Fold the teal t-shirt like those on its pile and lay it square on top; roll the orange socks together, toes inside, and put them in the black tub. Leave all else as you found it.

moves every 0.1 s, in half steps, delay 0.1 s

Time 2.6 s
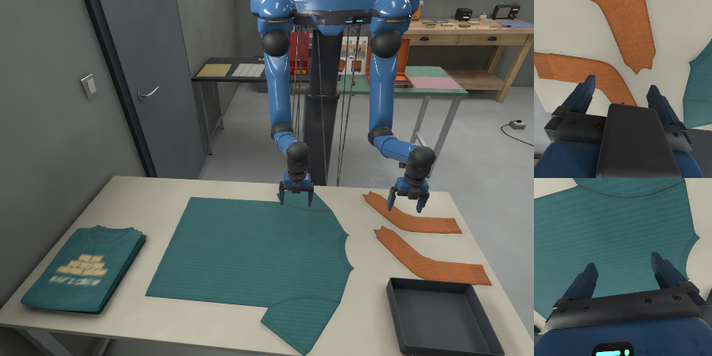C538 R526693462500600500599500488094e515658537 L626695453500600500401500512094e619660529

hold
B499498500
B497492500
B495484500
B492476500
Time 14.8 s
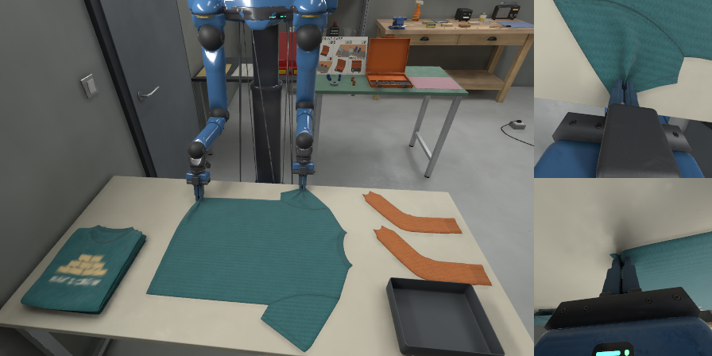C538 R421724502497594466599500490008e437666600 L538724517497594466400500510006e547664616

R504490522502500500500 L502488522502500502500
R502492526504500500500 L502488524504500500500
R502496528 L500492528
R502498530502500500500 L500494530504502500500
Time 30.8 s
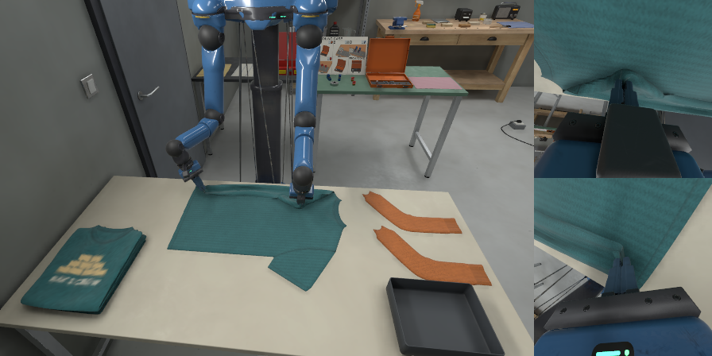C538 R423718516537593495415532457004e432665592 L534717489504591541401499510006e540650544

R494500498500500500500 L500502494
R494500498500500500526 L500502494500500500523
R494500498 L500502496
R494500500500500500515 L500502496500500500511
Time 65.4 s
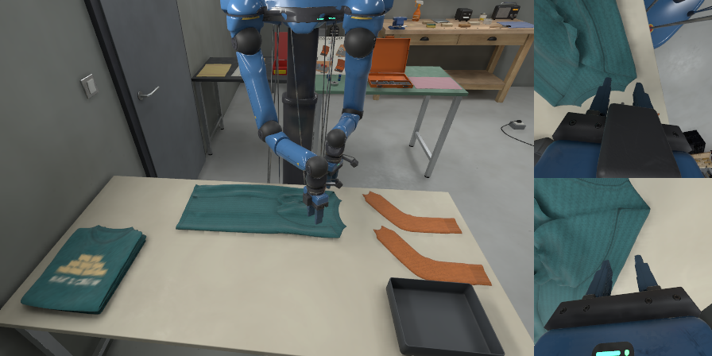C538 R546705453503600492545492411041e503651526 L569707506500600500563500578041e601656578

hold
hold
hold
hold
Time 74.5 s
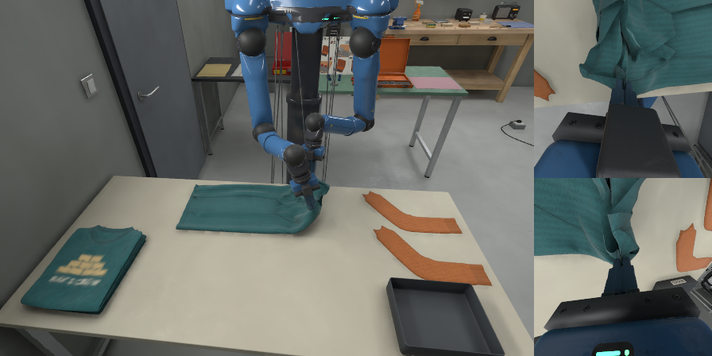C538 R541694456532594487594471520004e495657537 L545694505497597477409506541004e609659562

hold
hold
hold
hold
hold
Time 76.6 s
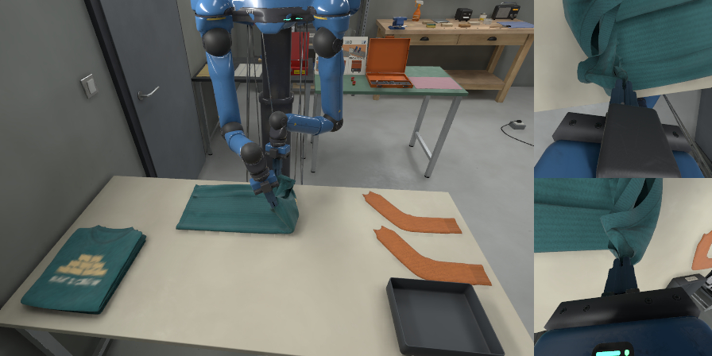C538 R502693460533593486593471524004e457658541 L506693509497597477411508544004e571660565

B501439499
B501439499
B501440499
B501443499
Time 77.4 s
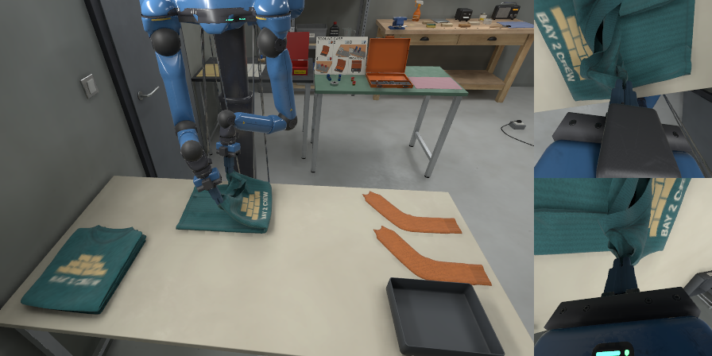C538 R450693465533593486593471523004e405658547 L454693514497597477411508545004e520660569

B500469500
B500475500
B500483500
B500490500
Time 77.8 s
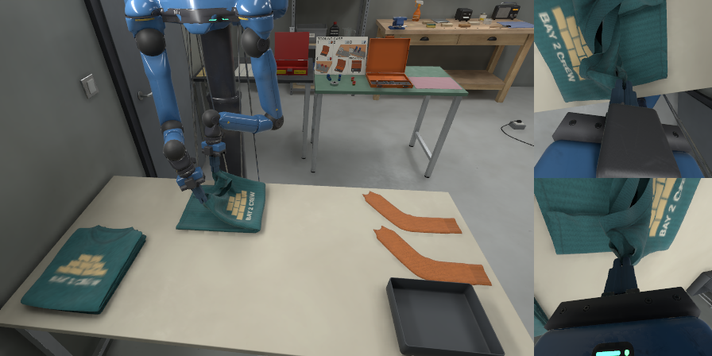C538 R436693467533593486593471523004e391658548 L439693515497597477411508545004e506660571

hold
hold
hold
hold
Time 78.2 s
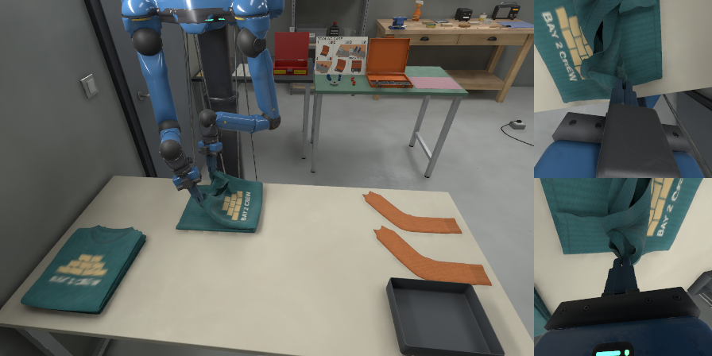C538 R433693467533593486593471523004e389658549 L437693516497597477411508545004e503660571

hold
hold
hold
hold
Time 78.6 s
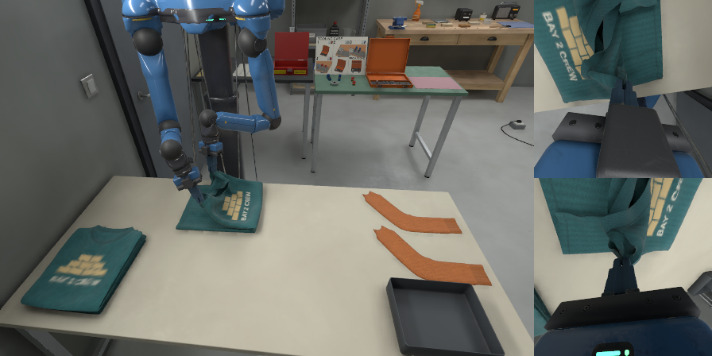C538 R433693467533593486593471523004e389658549 L437693516497597477411508545004e503660571

hold
hold
hold
hold
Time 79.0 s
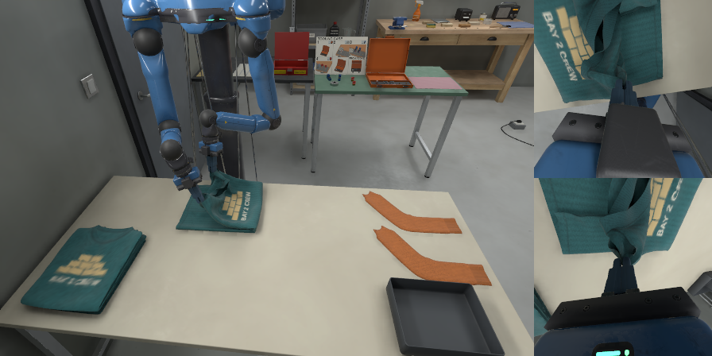C538 R434693467533593486593471523004e389658549 L437693516497597477411508545004e503660571

R502500500 L502500500 B500499500
R506500499 L506500499 B500497500
R510498499 L510500499 B500496500
R512498499 L512498499 B500494500
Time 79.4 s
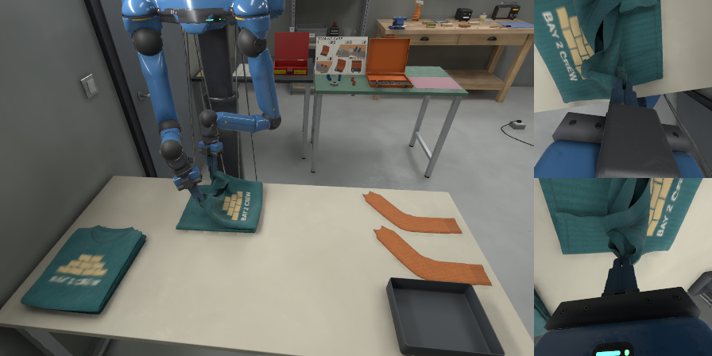C538 R434693467533593486593471523004e388658548 L438693516497597477411508545004e503659572

R514500499 L514498499 B500492500
R518500498 L518500498 B500491500
R520500498 L520500498 B500490500
R524498498 L524500498 B500488500
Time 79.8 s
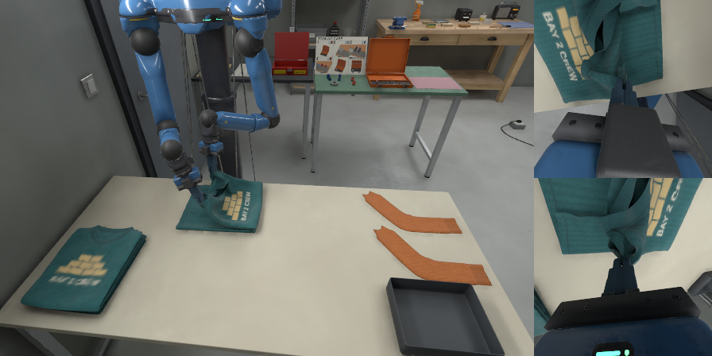C538 R434693467533593486593471523004e387657548 L438693516497597477411508545004e502659574

R526498498 L526500498 B500487500
R526500498 L528500497 B500487500
R528500497 L528498495 B500486500
R532498497 L530498497 B500484501
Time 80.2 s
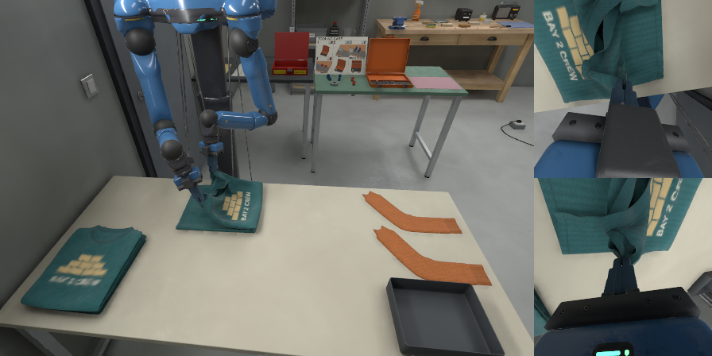C538 R434693467533593486593471523004e383656547 L438693516497597477411508545004e498658579

R532498495 L532500497 B500484501
R530498495 L532500497 B500484500
R530500497 L532500497 B500484500
R534500497 L532500495 B500484500
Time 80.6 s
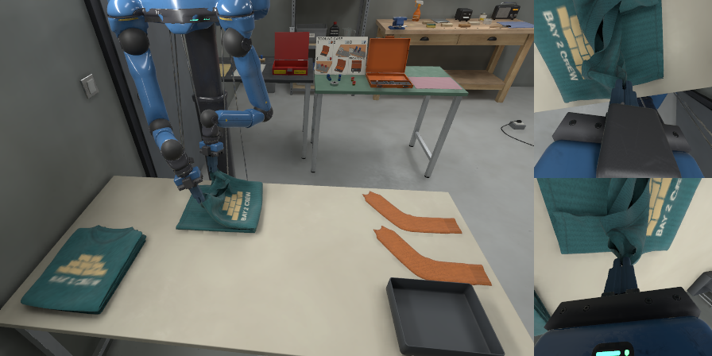C538 R434693467533593486593471523004e380655545 L438693516497597477411508545004e493656586

R534498497 L532500495 B500484500
R532498497 L532498497 B500484500
R530500497 L530498497 B500485500
R528498495 L530500497 B500486500
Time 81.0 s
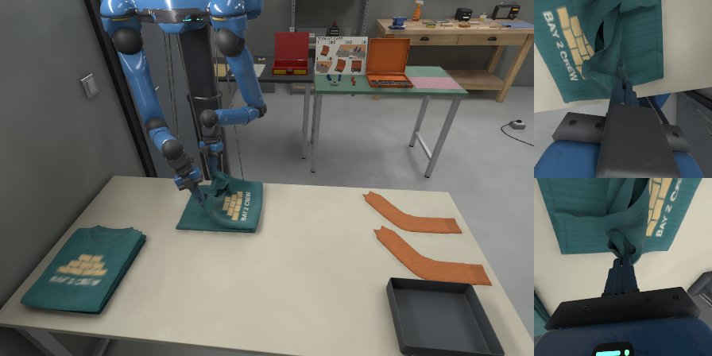C538 R434693467533594486593471523004e376653543 L438693516497597477411508545004e485654593

R526500498 L528500497 B500486500
R526500498 L526500498 B500487500
R522500498 L522500498 B500489500
R520498498 L520500498 B500490500
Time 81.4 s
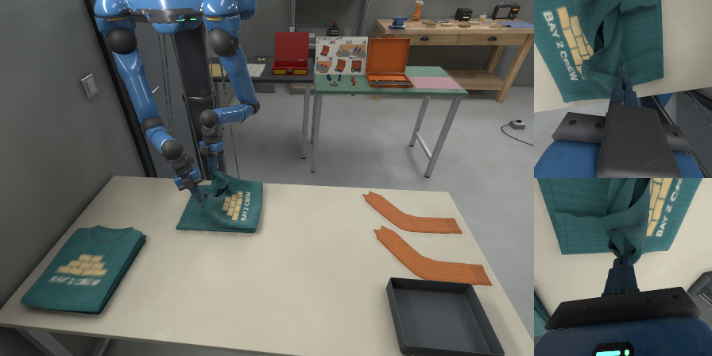C538 R434693467533593486593471523004e373651542 L438693516497597477411508545004e476653599

R518498498 L518498496 B500491500
R516498497 L516498499 B500492500
R512500497 L512500499 B500494500
R508500499 L508500499 B500496500
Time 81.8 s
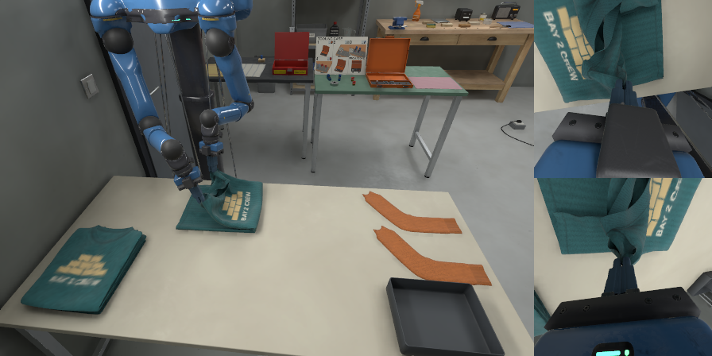C538 R434693467533593486593471523004e371650541 L438693516497597477411508545004e469652602

hold
L504500500
hold
hold
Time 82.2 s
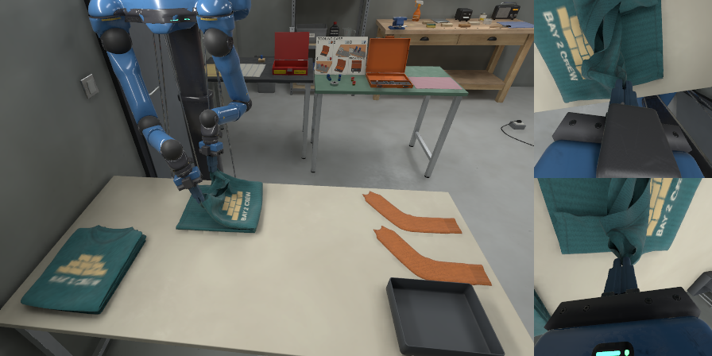C538 R434693467533593486593471523004e371650541 L438693516497597477411508545004e467652603

hold
hold
hold
hold
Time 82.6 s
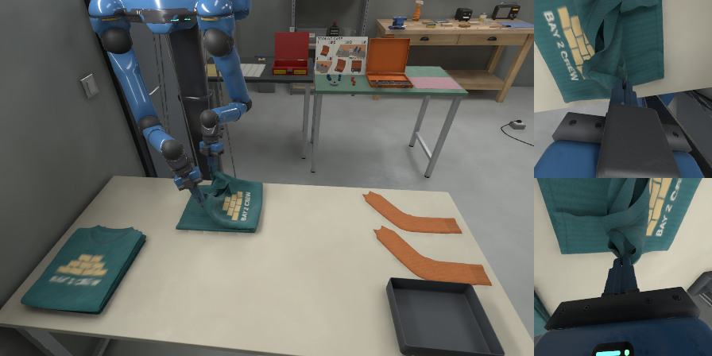C538 R434693467533593486593471523004e371650541 L438693516497597477411508545004e467652603

R496502500500498500500 L496502500500502500500
R490504501500494500500 L490504501502506498500
R486506501502492500500 L486506501502508498500
R482508500502490502500 L482508502502508498500
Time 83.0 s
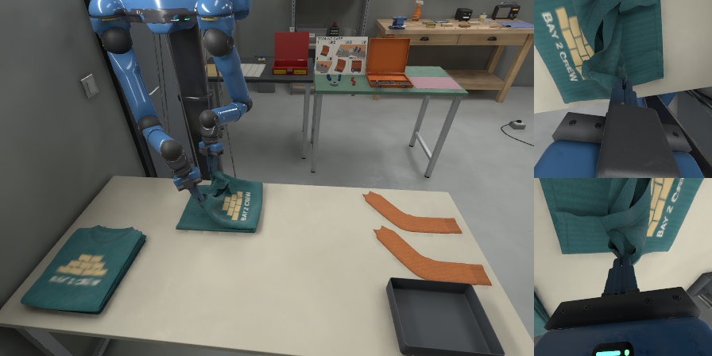C538 R433694467533593487592471525004e370650541 L437694516497597477412508547004e467652602

R480508500502490502500 L480510502502510498500
R482510500502488500500 L480510500502512498500
R480514502502488502500 L478512500504512498500
R476514502502486502500 L478514502504514498500
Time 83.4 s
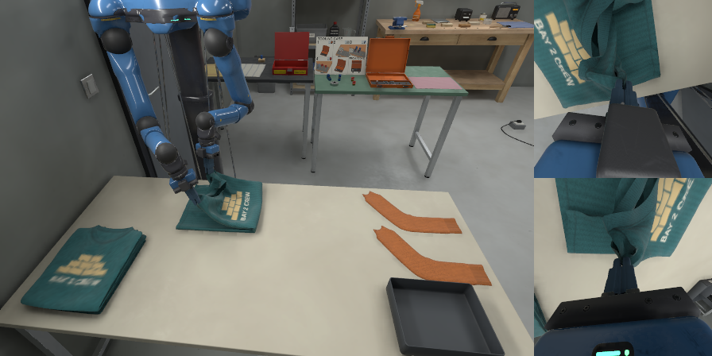C538 R429696467534594491590471532004e369650540 L433696516497598479416509553004e470653599

R476516500502484502500 L476516502504514498500
R478518500502484502500 L476518502504514496500
R478518500502486502500 L478518502504516496500
R478520500502486502500 L478520502504516496500
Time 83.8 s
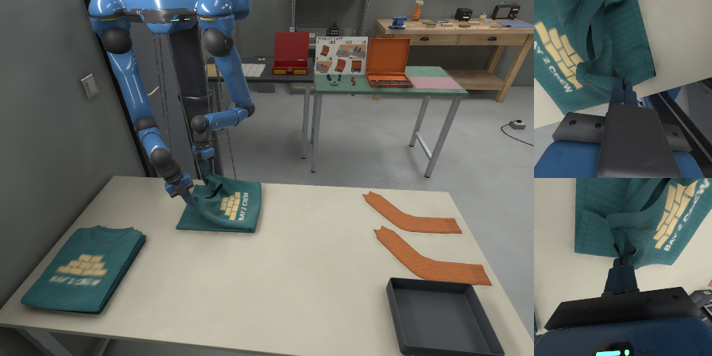C538 R424699467533594496586471542004e367650539 L428699516498598482422510562004e471655594

R478522500502484504500 L478522502504514496500
R480522500502484504500 L480524502504514496500
R482522500502486504500 L480524502506514495500
R482524500502486504500 L480524502506514495500
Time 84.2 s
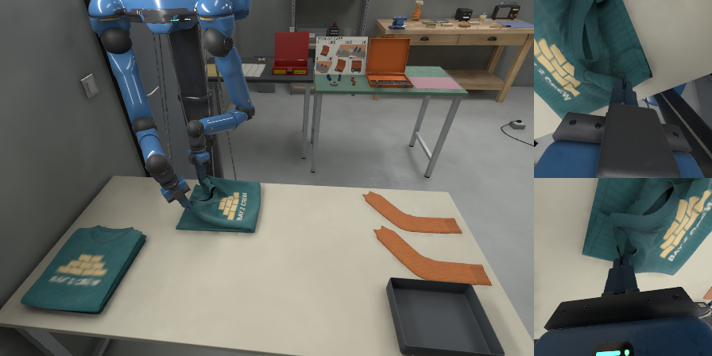C538 R420704467531595502582472551004e366650538 L423704517500599485430511571004e471656589

R482524500500486502500 L482524502504514496500
R484524499500486502500 L484524499504512496500
R486524501502488504500 L486522501504512498500
R488522501502490504500 L488520501502510498500
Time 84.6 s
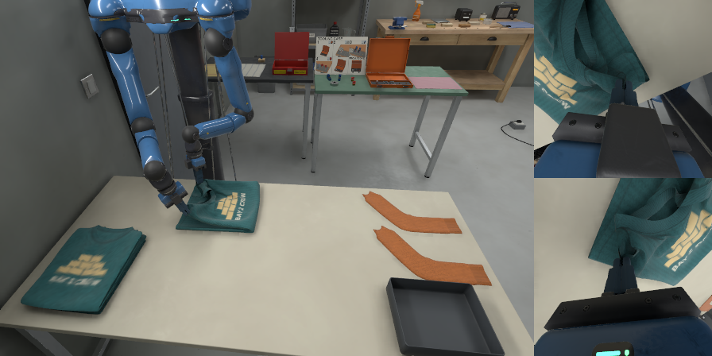C538 R416710467529596506576473559004e365649536 L420710517502599488438511578004e470658585

R490520501500490502500 L490520501502510498500
R492516501500492502500 L490518501504508498500
R494514499500494502500 L492514501502506498500
R494512499500494502500 L494512501502506498500
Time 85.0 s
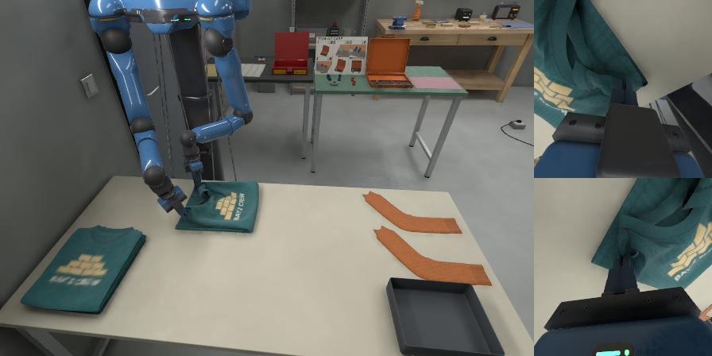C538 R414714467526596509572474564004e366648534 L417715517503599490444510582004e469659582

R496506500
hold
hold
hold
L500500500
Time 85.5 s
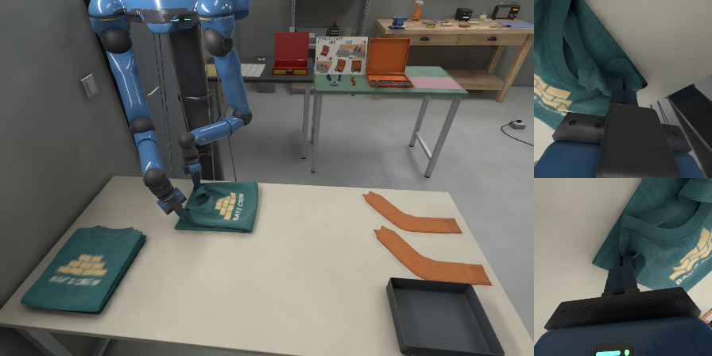C538 R413716467525596510571475566004e366647533 L416716517504599491446510584004e468659581

hold
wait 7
R498502498498500504500 L498502504
R494504497497498510500 L499504506502500502500
R494506497493498517500 L499506508506500503500
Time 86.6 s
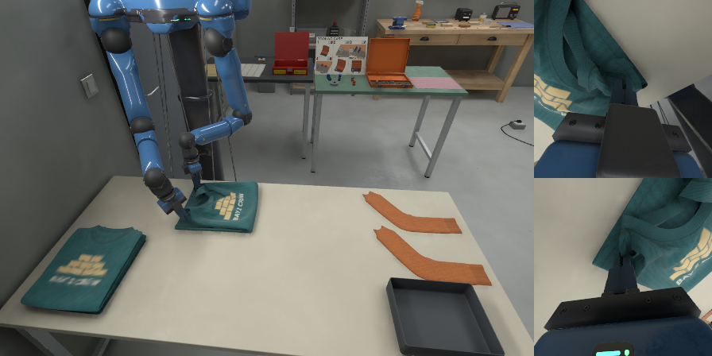C538 R413716467524597510571476566004e366647533 L416716517504599491446510584004e468659581

R494508497492500519500 L497506510506500503500
R494506497493500517500 L497506508506500501500
R494504497495500512515 L499506508506500501514
R496502498497500508500
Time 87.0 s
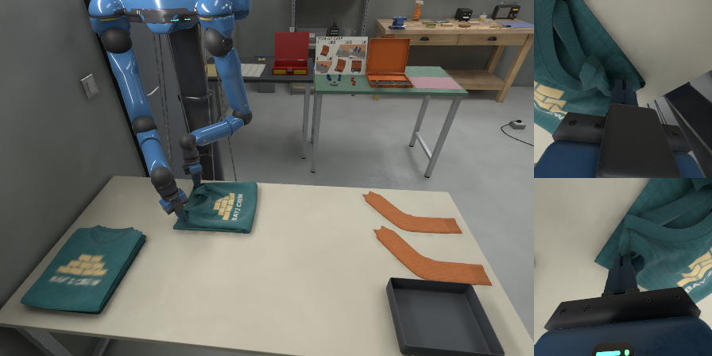C538 R411718466512599505573488567004e369647534 L416718519502600495446505584004e468659582

hold
hold
hold
hold
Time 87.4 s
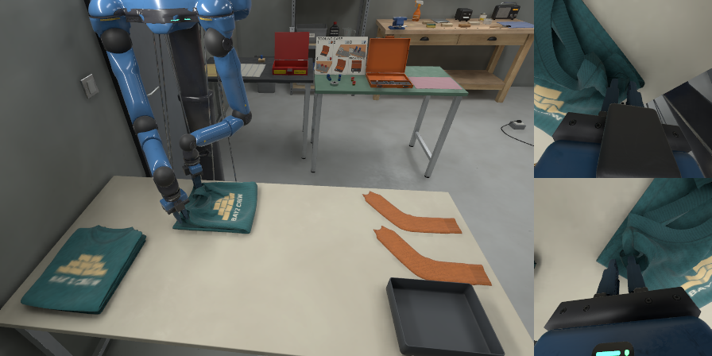C538 R411718466508600504573491568019e369647534 L416718520501600497446504584018e468659582

R500500500500500500514 L498500500500500500514
R498500498 L496500502
R493500495 L497500506
R489500493 L495500510
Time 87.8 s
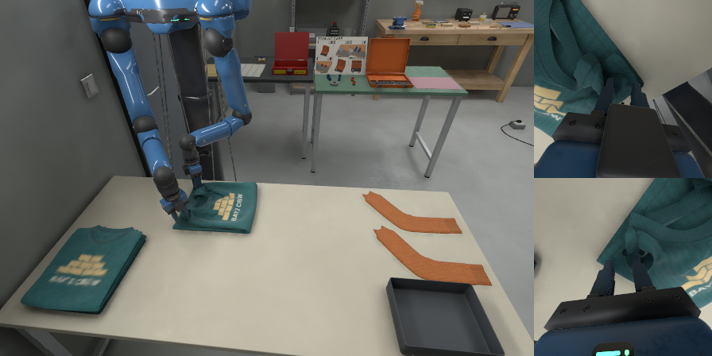C538 R410718466508600504573491568033e369646533 L415718520501600497446504584032e468659581

R491500493 L493498511
R496498496
R498498498 L500500502
hold
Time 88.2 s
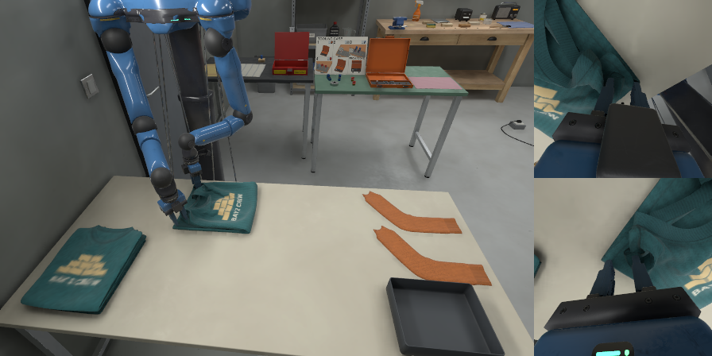C538 R409718464508600504573491568033e369646533 L414718522501600497446504584032e469659581

hold
hold
R500506500498500504497 L498504502502502502497
R500512500495500509495 L496508502502502502495
R498512500495500510500 L496508504504500502500
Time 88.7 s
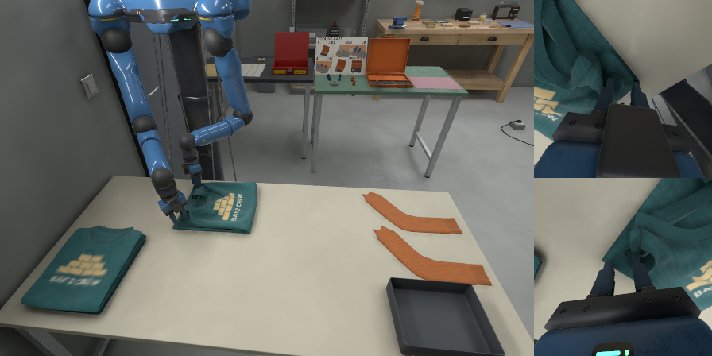C538 R409719464506600503573494568033e369646532 L414719522501600498447502585032e469659582

R496510498495502510500 L497504506504498502504
R496506496 L497502506
R494502497498502502497 L495500509502500500497
R491500495500504500500 L493500511500500500500
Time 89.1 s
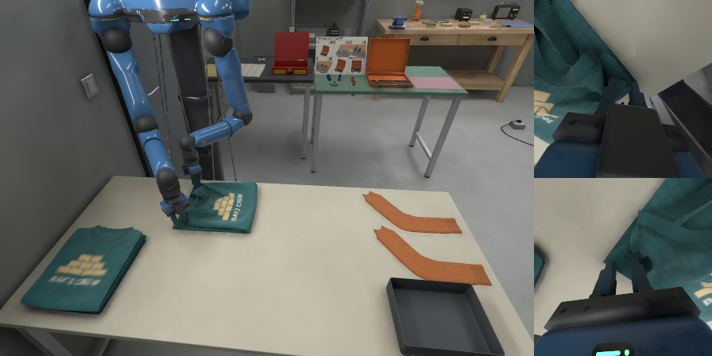C538 R408721464500600500574500567025e371646533 L414720523500600500446500584023e468659581

R487500493 L491500511500498500497
R485500491500502500500 L489500513
R483500489500504500496 L489500515500498500500
R483500487500504500500 L489500515
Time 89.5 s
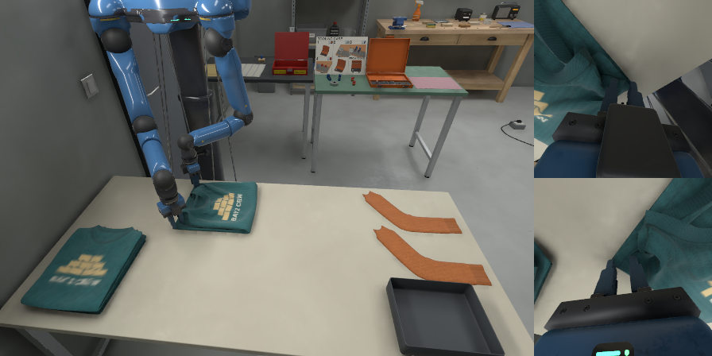C538 R405721462500600500576500565021e370645532 L411720526500600500445500584020e469659581

R481500488 L487498515
R479500488500502500500 L485498515500498502500
R479500488500504500500 L487500515500498502497
R481498488 L487500517500498500497
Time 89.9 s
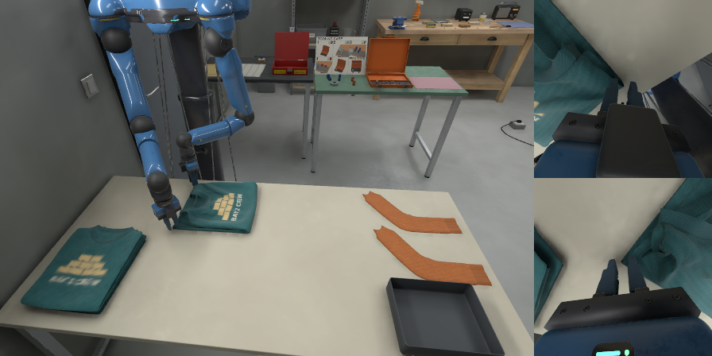C538 R401721459500600500577500563021e368645530 L409720529500600499444500583020e471659580

R483498489500502500497 L487500515500500500497
R489500493500502500497 L493500509
hold
hold
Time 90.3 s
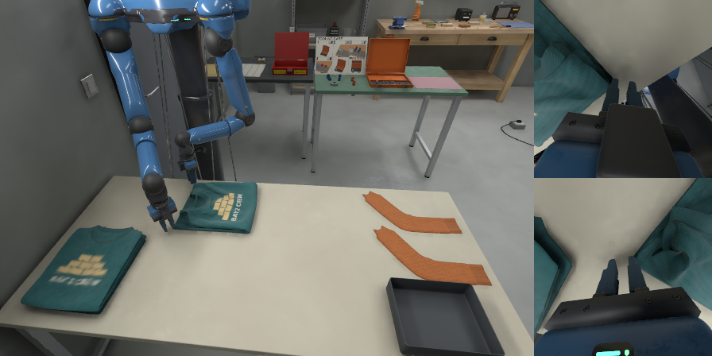C538 R398721457501600500578499562018e367644529 L407720532500600499444500583017e472659578

hold
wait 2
R502488504 L502494500500498500500
R507476507500500500494 L504488500502496500496
R511468509 L504482502502494500500
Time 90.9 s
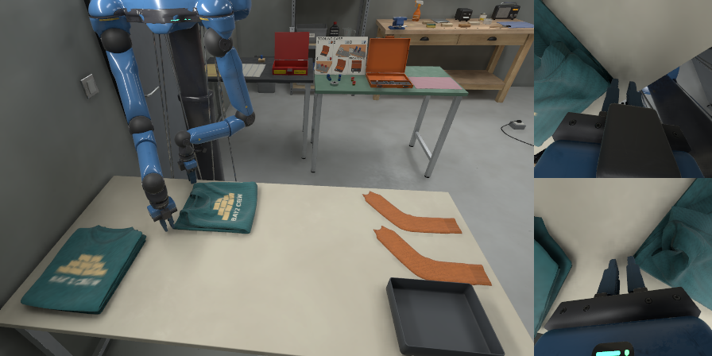C538 R398720458500600500578500562018e367645529 L407720532500600499444500583017e472659579

R513466513500500500491 L506480501500494500492
R518474516500498500500 L510480501500494500500
R524482518500496498500 L512480499500494500500
R530486519500496496500 L512480499498492500500
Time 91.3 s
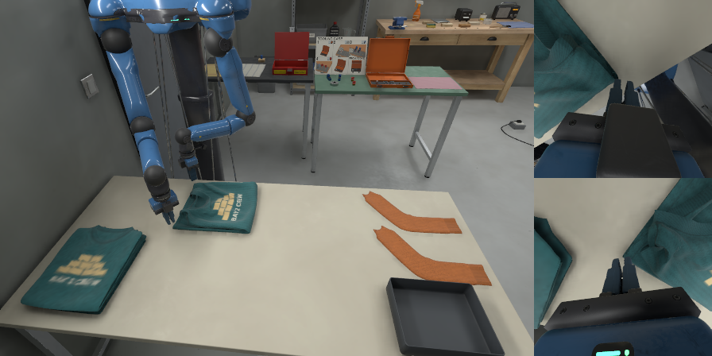C538 R401714460500600500578500563008e367647533 L409715532500600500440500580009e473658580

R534490525502496496500 L516480499498492502500
R537492527502494496500 L518480496498492502500
R539494527499494494492 L520482494496492502497
R538496525499496494500 L520484494496494502500
